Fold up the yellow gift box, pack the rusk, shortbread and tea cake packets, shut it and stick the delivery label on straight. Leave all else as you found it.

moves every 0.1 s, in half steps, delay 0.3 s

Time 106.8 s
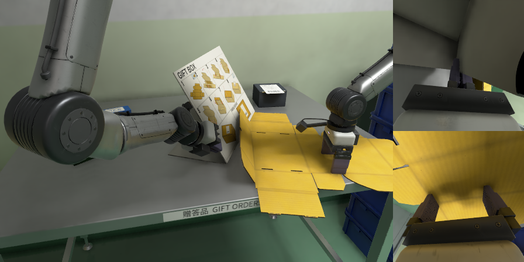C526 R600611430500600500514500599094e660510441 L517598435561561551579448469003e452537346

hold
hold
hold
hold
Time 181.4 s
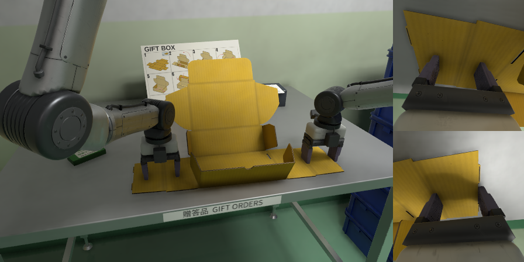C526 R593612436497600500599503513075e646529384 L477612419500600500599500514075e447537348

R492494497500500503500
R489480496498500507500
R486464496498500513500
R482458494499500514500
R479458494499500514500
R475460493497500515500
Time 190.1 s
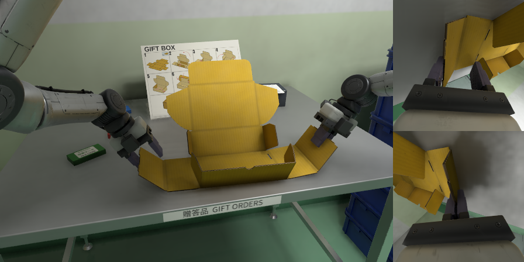C526 R588599435448585493584553512002e662516389 L471598418552585507585448512050e427524344

L500500500
hold
hold
hold
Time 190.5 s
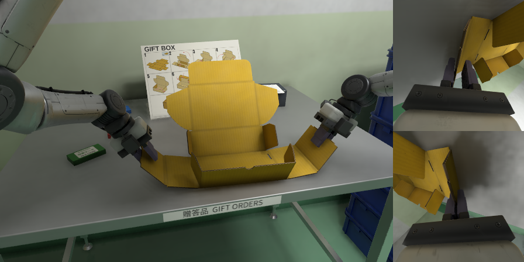C526 R588599435447585493584553511002e662516389 L471598418552585507584447512014e427524344

R497492500499498490500 L503492500498500510500
R490474501503498476500 L514474501497500524500
R479458500505498466500 L524458503495500534500
R472452498505498466500 L530452503495500534500
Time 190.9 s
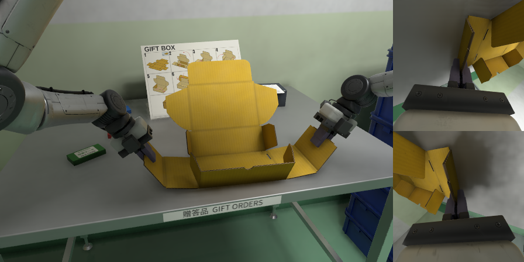C526 R588599435447584493584554511002e661516389 L472598418553585507584447512002e427524344

R463450497503498470500 L536450508497500530500
R456450496503500473500 L543450507497500527500
R450456491503500476500 L550454509495500525500
R444462490503500476500 L555462508497500524500
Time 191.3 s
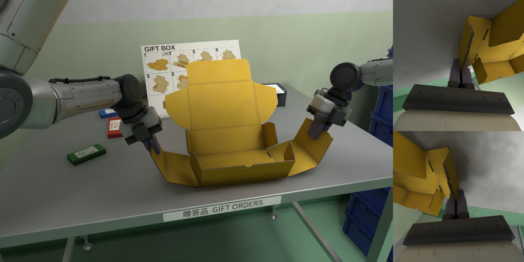C526 R584591435466594495593535513002e658519386 L476591419534594505593466514002e430526344

R440468491502500475500 L559470510497500524500
R437474491503500473500 L563476509495500525500
R436482490503500470500 L566484512495500528500
R436490490504500468500 L567490510495500531500
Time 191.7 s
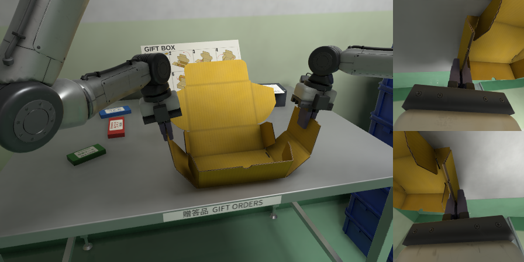C526 R576583433482598498597518514002e647528385 L484582420517599503598483514002e439533347

R448496492503500473500 L552496508495500525500
R469498495 L528498505498500513500
R499500498497500505500 L497502500499500496500
R525502502496500522500 L473502494503500479500
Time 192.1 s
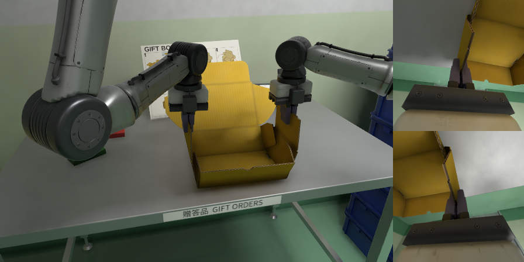C526 R564578432503600501599496514002e628539388 L496578422496600500599504515002e454542356

R544506504495500531500 L458504491505500469500
R546508505495500531500 L455508491504500468500
R544508504493500532500 L457510493504500468500
R541510504493500532500 L459512493504500468500
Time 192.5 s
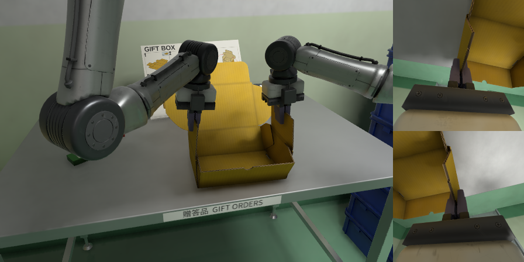C526 R561578432506600501599494514002e627540388 L498578422493600499599507514002e455542356

R541514504496498532500 L461516492504500468500
R539518506496498532500 L461518494505500469500
R531514505497500524500 L469516495505500475500
R517506504498500513500
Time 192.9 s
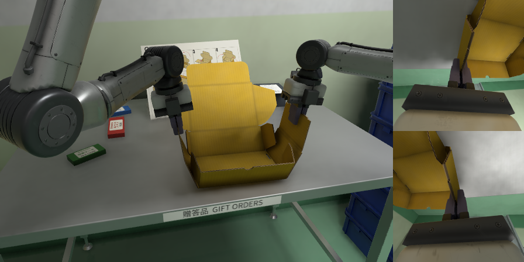C526 R569579433486599498598515514002e644530385 L490579421514599502598486514002e442535348

L496502501
hold
hold
hold
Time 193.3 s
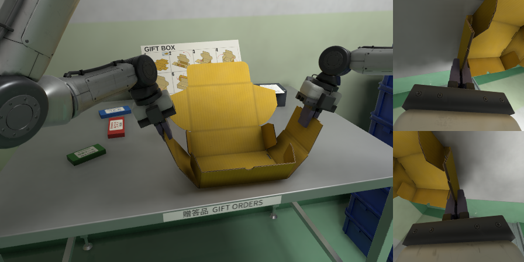C526 R577582434466594495593534513002e654522385 L483582420534594505593466514002e434528344

hold
R498500501 L503498503
R496500501 L504498505
hold
hold
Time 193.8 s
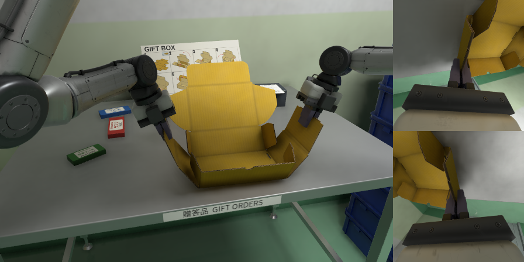C526 R577582434466594495593534513002e654522385 L483582420533594505593466514002e434528344

hold
R500500500500498500540 L500500500500500500540
R500500500500498500540 L500500500500500500540
R500500500500498500540 L500500500500500500540
R500500500500500500540 L500500500500500500540
R500500500500500500540 L500500500500500500540
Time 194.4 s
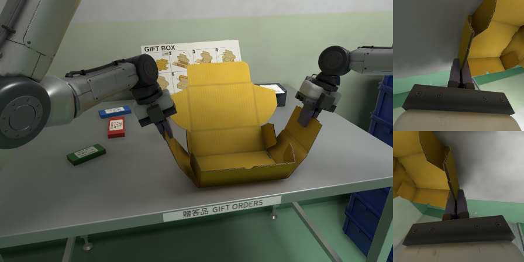C526 R576582434466594495593534513002e654522385 L484582421533594505593467513002e434529345

R500500500500498500540 L500500500500500500540
R500500500500498500540 L500500500500500500540
R500500500500500500540 L500500500500500500540
R500500500500500500532 L500500500500500500540
